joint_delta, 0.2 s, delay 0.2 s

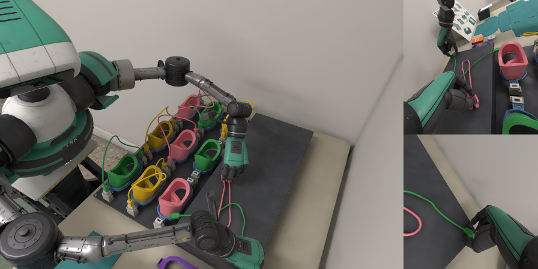R joints 98 17 -88 55 76 -52 17, 722 -41 15, 0 1 -100, 91 42 1, 12, tips 15 28 124, 15 67 126, 7 43 74, -10 40 67, -22 39 59. L joints 89 54 -76 85 110 -67 -36, 567 195 26, -14 -7 -99, -46 89 1, 0, tips 14 -38 124, 16 -57 126, 6 -43 74, -10 -40 66, -22 -39 60. Torso joints 177. Base. Camera 756 -361 740, -32 66 -67, 90 44 0

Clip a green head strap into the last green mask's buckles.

R499495501490504496494496t500504500i500495500m500500500r500500500l501500500 L497498499497500501497500t500501500i499500500m500500500r500500500l500500500 B500500500
